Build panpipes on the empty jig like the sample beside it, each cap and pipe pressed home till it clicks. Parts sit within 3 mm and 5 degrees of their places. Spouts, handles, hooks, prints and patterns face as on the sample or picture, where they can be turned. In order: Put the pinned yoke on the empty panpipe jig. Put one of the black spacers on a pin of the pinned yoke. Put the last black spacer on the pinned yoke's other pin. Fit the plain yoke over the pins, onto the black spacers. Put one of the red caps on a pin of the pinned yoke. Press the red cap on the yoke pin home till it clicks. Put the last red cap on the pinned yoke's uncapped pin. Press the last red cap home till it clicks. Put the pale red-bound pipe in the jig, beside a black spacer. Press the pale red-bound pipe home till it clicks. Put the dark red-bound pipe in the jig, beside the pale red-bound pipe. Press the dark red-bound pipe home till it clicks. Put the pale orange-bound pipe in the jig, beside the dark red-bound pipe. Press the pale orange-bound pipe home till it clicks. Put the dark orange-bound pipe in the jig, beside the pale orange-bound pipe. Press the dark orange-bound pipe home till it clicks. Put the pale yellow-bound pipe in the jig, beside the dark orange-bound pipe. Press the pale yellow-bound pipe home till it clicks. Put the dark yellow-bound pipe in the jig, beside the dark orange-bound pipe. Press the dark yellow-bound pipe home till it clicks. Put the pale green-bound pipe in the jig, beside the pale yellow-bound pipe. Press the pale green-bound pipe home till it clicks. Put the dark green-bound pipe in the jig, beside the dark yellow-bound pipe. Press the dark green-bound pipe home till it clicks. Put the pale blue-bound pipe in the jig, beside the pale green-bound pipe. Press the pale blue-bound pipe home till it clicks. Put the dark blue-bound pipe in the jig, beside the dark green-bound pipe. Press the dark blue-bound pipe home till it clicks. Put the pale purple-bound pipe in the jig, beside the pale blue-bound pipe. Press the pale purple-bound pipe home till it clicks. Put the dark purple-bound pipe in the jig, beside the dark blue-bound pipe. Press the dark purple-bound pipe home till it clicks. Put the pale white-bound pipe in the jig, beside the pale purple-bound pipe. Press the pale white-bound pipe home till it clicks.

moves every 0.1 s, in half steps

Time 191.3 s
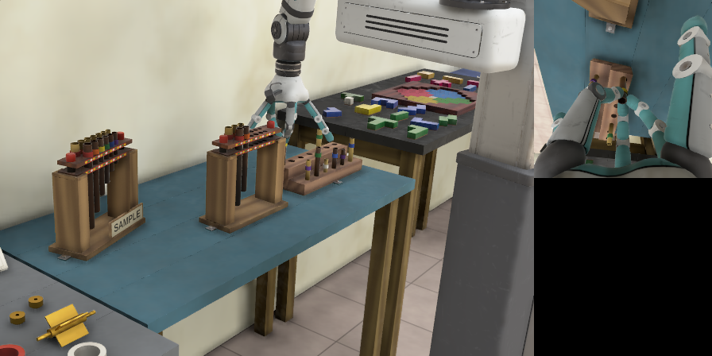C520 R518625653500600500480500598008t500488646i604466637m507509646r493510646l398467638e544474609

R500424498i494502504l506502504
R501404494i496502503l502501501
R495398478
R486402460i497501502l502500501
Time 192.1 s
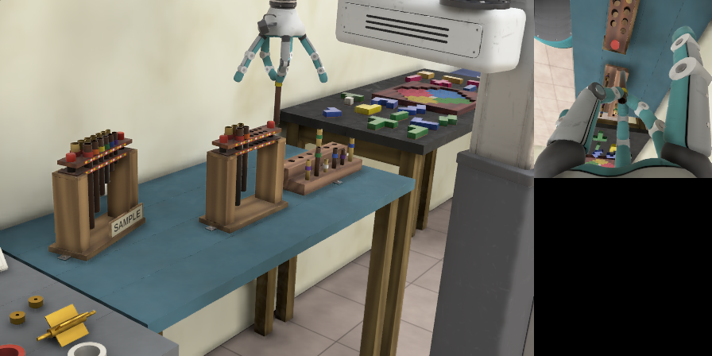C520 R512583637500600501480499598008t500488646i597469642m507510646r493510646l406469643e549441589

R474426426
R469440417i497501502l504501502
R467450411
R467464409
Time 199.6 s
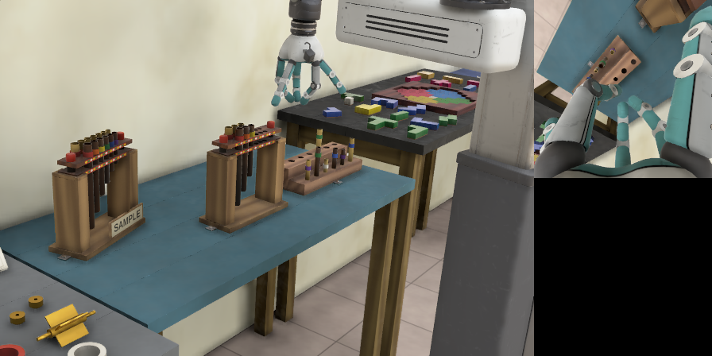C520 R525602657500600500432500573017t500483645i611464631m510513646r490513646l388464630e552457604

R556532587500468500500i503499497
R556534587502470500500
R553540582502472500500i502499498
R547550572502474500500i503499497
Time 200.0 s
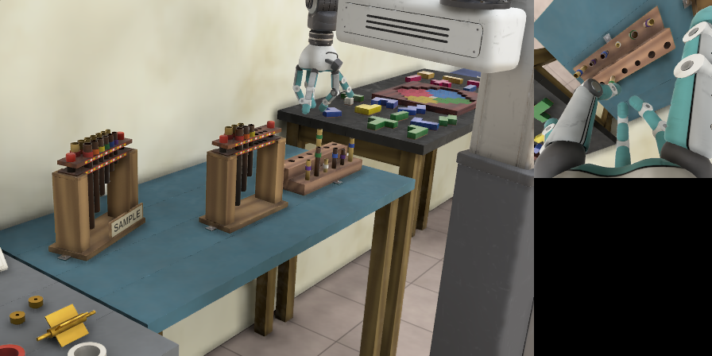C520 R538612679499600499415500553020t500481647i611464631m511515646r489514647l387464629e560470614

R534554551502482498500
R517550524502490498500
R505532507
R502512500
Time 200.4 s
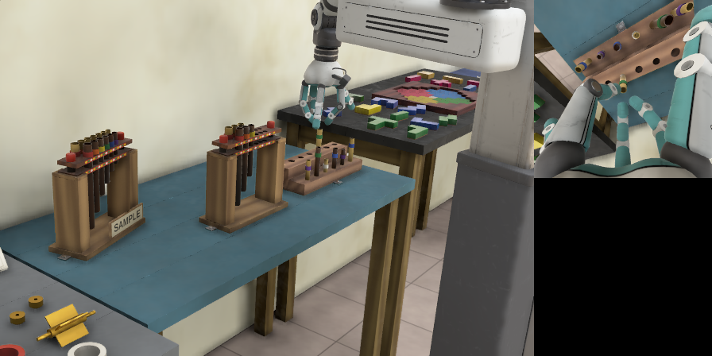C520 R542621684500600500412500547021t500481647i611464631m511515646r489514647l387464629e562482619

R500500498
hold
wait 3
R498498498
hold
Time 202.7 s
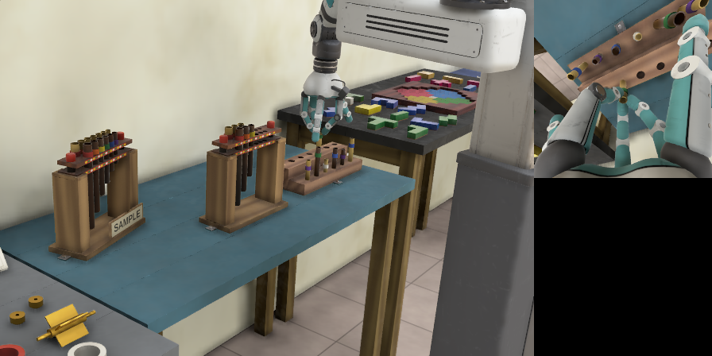C520 R542628684500600500412500547008t500488646i605466636m507510646r493509646l395466635e561488620

R502458498t500513492i495502504l506502504
R500430498l506502504
R499410496i498501502l507502504
R490406479l507502504
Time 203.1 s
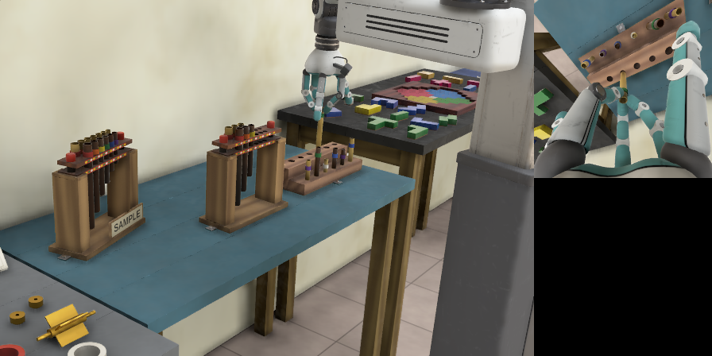C520 R542612683500600501412499547008t500488646i600467640m507510646r493509646l402468640e562476617

R478414460l507502504
R464432441i499500500l506502503
R453448426i499500501l505502503
R450454421i498501501l504501502
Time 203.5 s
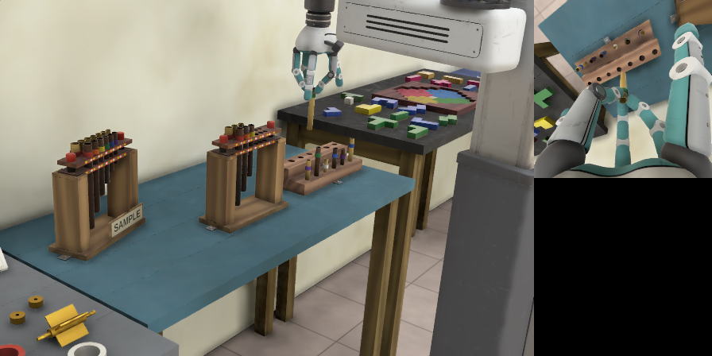C520 R534599671500600501412499547008t500488646i599468640m507510646r493509646l408470643e559459609

R452454422i496501502
R453454420i498501501
R453454420i497501502
R453454420i496501502
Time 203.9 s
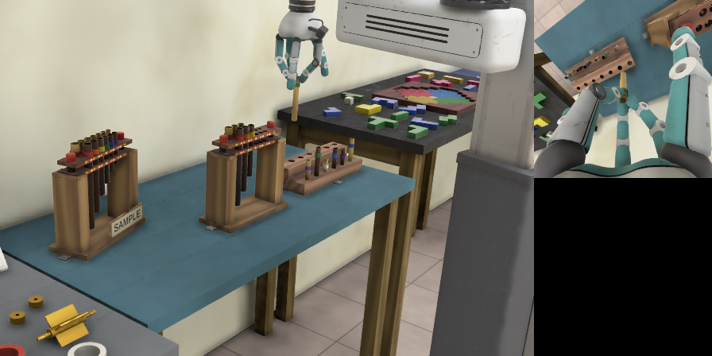C520 R522588652500600501412500548008t500488646i596469642m507510646r493509646l410471645e554446597

R453454420
R452456422i498501501
R452456422i498501501
R454454422
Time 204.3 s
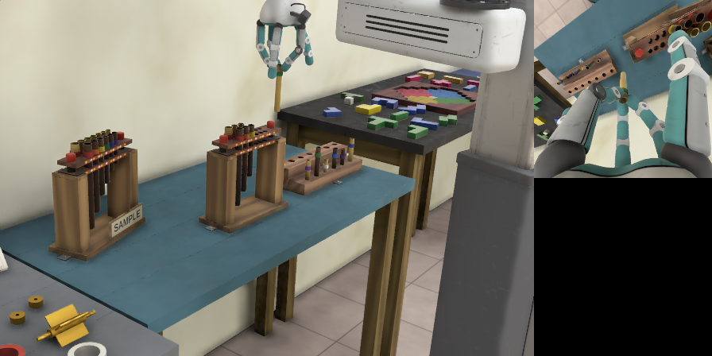C520 R511578634500600501412500547008t500488646i592470644m507510646r493509646l410471645e551437585

R454454422
R453462420
R451474419
R455508426
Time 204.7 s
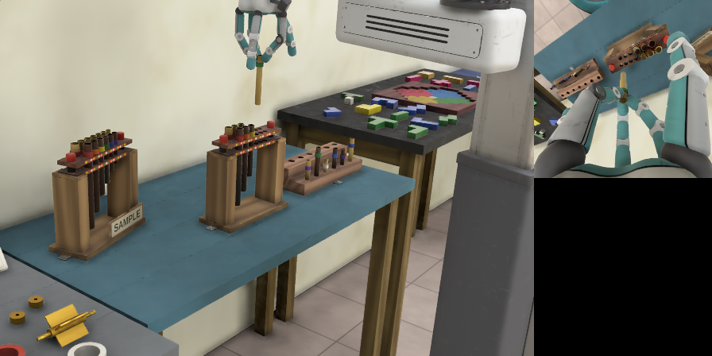C520 R500572616500600501412500547008t500488646i591470645m507510646r493509646l410471645e549430573

R465540439
R480550463
R493542486
R501524496
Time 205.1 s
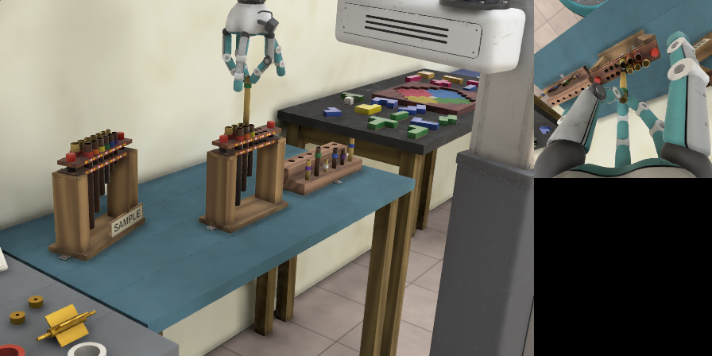C520 R496582609500600501412500547008t500488646i591470645m507510646r493509646l410471645e542434573

hold
hold
hold
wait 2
R503498503
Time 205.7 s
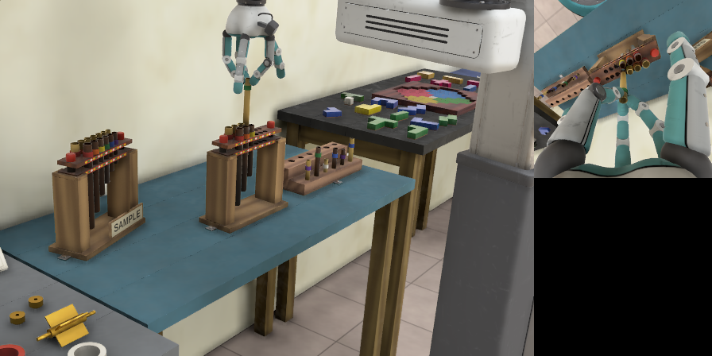C520 R496582609500600500412500547008t500488646i591470645m507510646r493509646l410471645e541435573

R505498503
hold
hold
hold
R502500498
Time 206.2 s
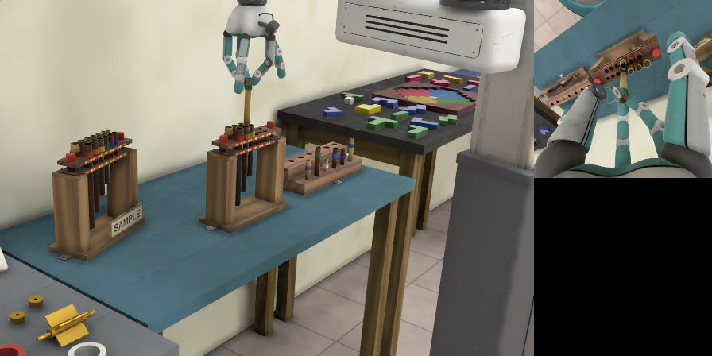C520 R496582610500600500412500547008t500488646i591470645m507510646r493509646l410471645e541435573

R503504497
R501508496
R501510496
R503510497
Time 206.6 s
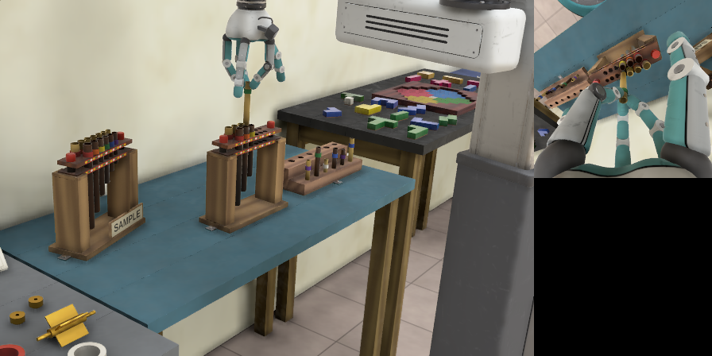C520 R496584609500600500412500547008t500488646i591470645m507510646r493509646l410471645e540436574

R502510498
R502510500
R502508500
R504504499
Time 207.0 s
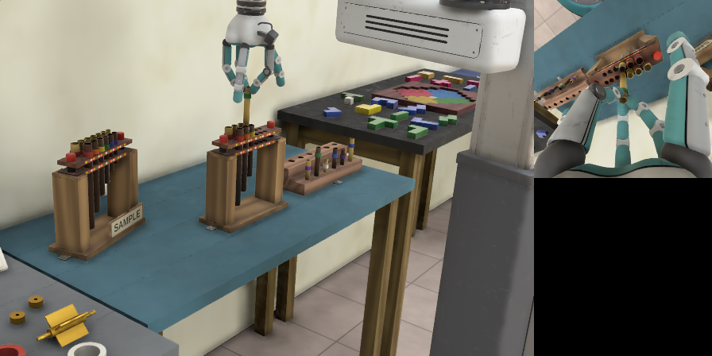C520 R496586609500600500412500547008t500488646i591470645m507510646r493509646l410471645e539437575

hold
hold
R502498500
R502500500
R502512500i499500500r508490492
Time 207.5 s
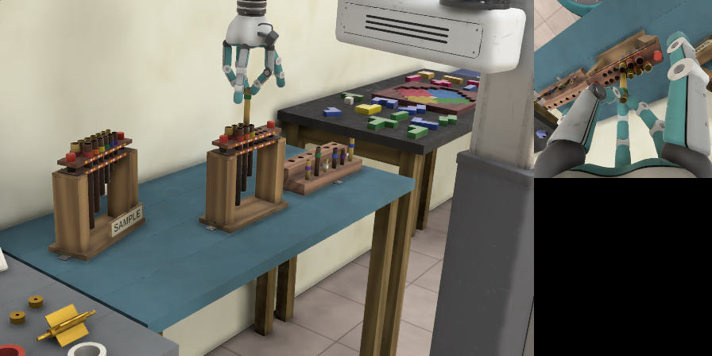C520 R496587609500600500412500547008t500488646i591470645m507510646r493509646l410471645e539438575

R502530500
R502546500
R502556500i499500500
R502550500
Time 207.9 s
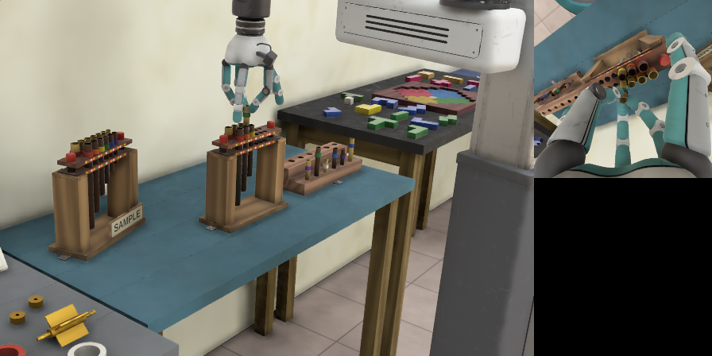C520 R496598609500600500412500547008t500488646i590471645m507510646r493509646l410471645e534444578

R502538500t500511493m493492494r507491493
R502520500t500505497m497496497r503496497
R502508498t500499500i501500500m501500500r500501500
hold
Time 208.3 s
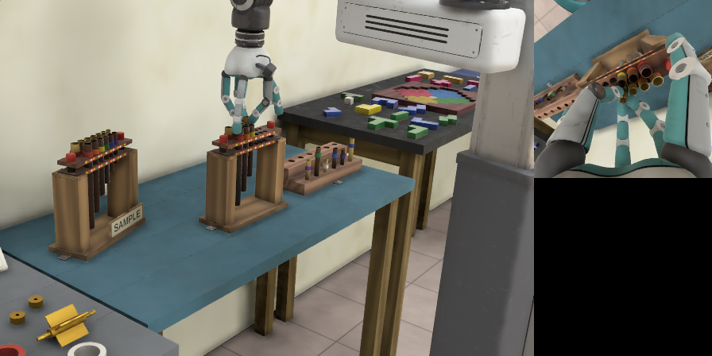C520 R496602609500600500412500547010t500487646i590471645m508511646r492510646l410471645e532448580

Rm500501500r500501500
Rt500500499m500501500
Rt500498500m501502500r499501500
Rm501502499r499501499
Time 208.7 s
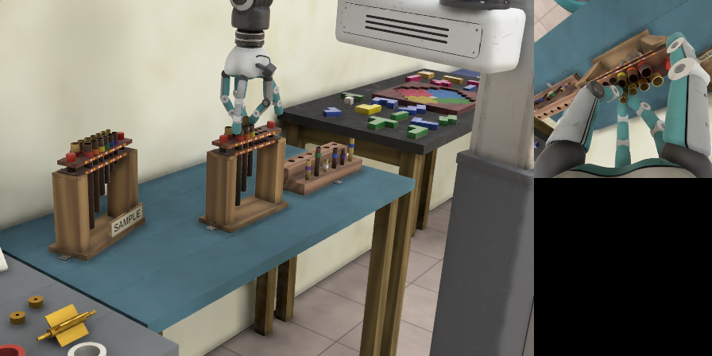C520 R496602609500600500412500547013t500485646i590471645m509512646r492511646l410471645e532448580

hold
Rt500499500i508497495m501501500r499502500l491497495
Rt500499500i513496492m501501501r499502501l487496492
R500494502t500496500i515495490m503503501r497504501l487496492
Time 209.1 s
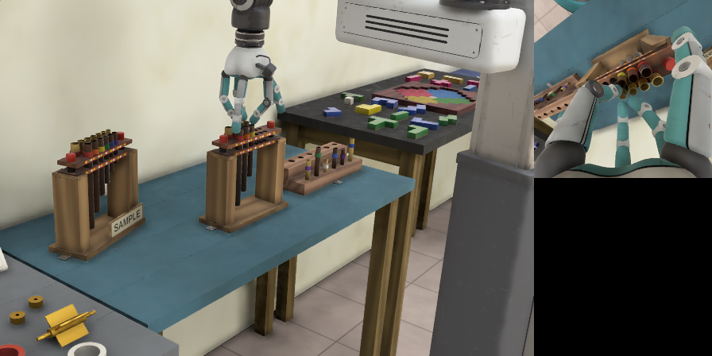C520 R496602609500600500412500547016t500484646i598468640m510514646r491513646l402468640e532448580

R492486506t500492501i515495489m504506501r495507501l488496492
R481484512t500489501i511496492m506508501r494509501l491497494
R467490517t500488500i508498494m507510500r493510500l493498494
R467498517t500491500i504499497m506508500r494508500l494498495
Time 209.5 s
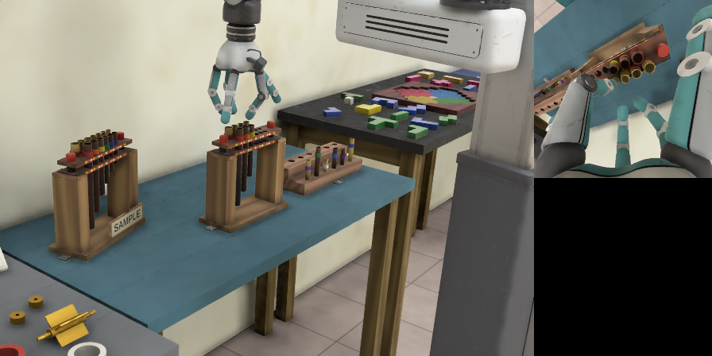C520 R490600612500600500412500547039t500472647i612464630m516522646r484522646l391465633e531449580

R483504511
R497506503
R502508500
R504514499
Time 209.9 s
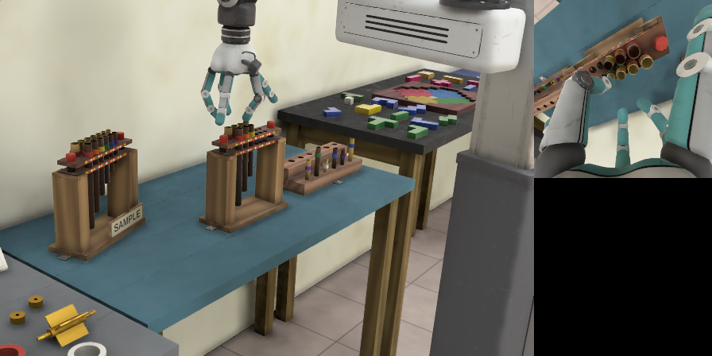C520 R489602613500600500412500547047t500469646i613464629m519526646r481526646l388463629e530451581

R505520497
R504522499t500498501
Rt500496502
Rt500495503
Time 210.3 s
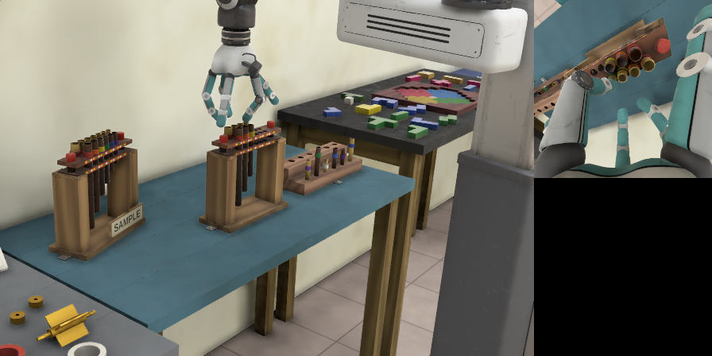C520 R489602613501600500412501548045t500472644i613464629m519526646r481526646l388463629e529452581

Rt500494504
Rt500493504
R500508500
R500488500t500492504
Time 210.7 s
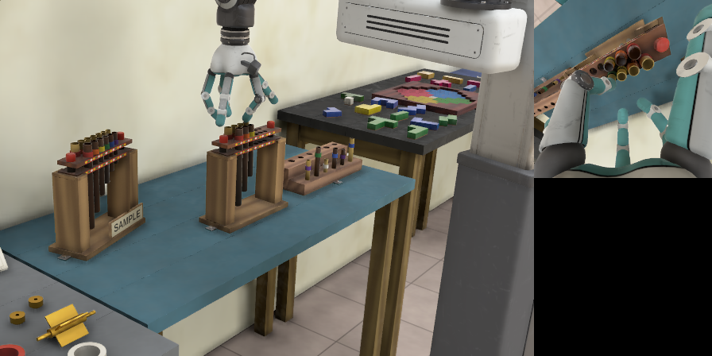C520 R489602613502600500412502548046t500470645i613464629m519526646r481526646l388463629e529452581

R509460506501504504500t500499502m498497500r502497500
R525428518501510504500t500506500m496495500r504495500
R547432535502520502500t500512499m494492500r506492500
R568468552502532500500t500512499m493491500r507491500
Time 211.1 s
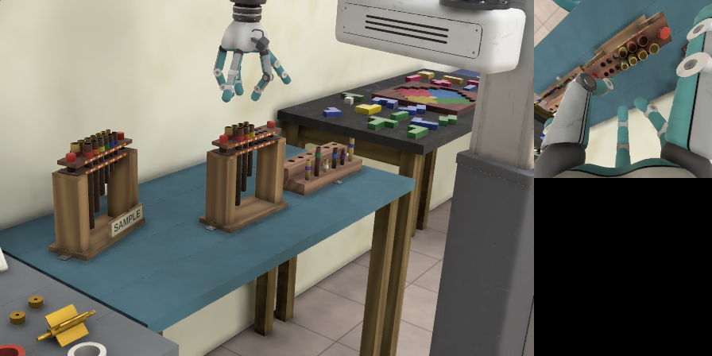C520 R496590618500600500418500557035t500474647i613464629m515520647r485520647l388463629e537443580

R576504562500538500500t500503499m499499500r501499500
R578526565500538500500t500507497i499500501m496495498r503495498l502501502
R580536563500538500500t500503500i500500499m499498500r501498500l500500499
R580538561500538500500t500501499m499498499r501498499l500500499
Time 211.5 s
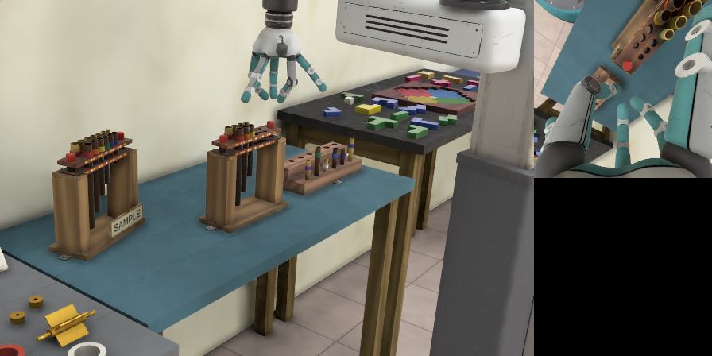C520 R513596633500600500439500579023t500481646i611464630m512516646r488516646l389464630e544445590

R579538561500538500500t500505498i499500501m497495498r504495498l502501502
R578538563502538500500t500501500i502499498m499499500r501499500l498499499
R576542562502536500500t500502500m499499500r501499500l499500500
R573550559500534500500t500505498i500501500m497496498r503496498l504501503
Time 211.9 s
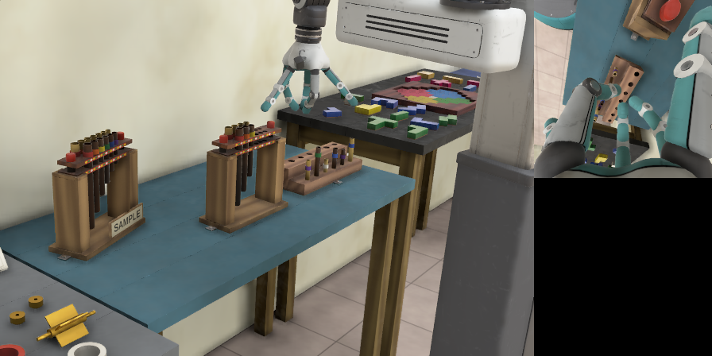C520 R529606647499600500463500593019t500482645i611464631m510514646r490514646l387463629e552453601

R564560551500532498500t500500501i502499498m500500501r500500501l500500499
R554572541502526498500t500501500i502499498m499499500r501499500l501500500
R537572527502516500500t500504498i500500499m497496498r503496498l503501502
R516558512500508500500t500498501i503499497m500501501r500501501l498499499
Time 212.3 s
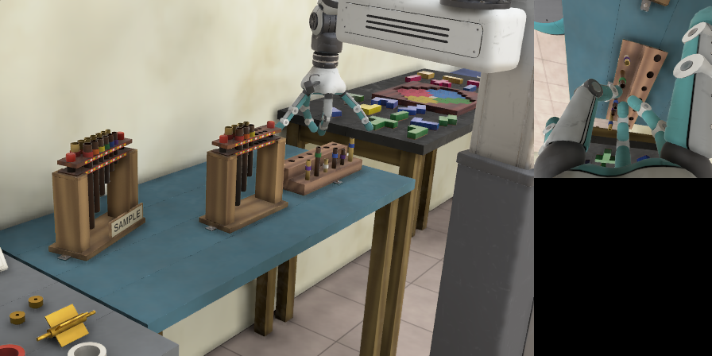C520 R539621655499600500479500598012t500486644i609464632m508511645r492511645l391464631e557466612

R503536503m502502501r498502501l499500499
R500514498t500496503i504499496l497499498
R500500498502500500500i504499496m502502501
hold
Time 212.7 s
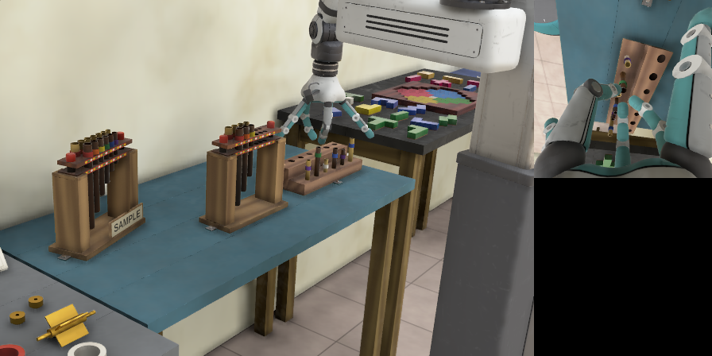C520 R539625655500600500480500598019t500482647i610464632m511514646r489514646l387463629e556470613

hold
hold
hold
R500498498
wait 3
R500512498
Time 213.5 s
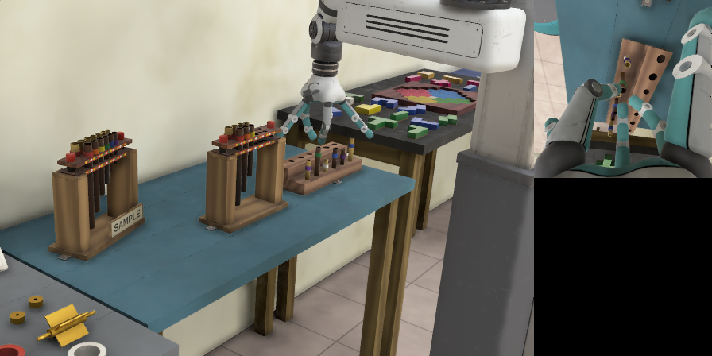C520 R539625655500600500480500598020t500482647i610464632m511514646r489514646l387463629e556470613

R503526497
R503530497
R502524500t500502500i503499497m499499500r501499500
R500514498t500505500m497496500r503497500
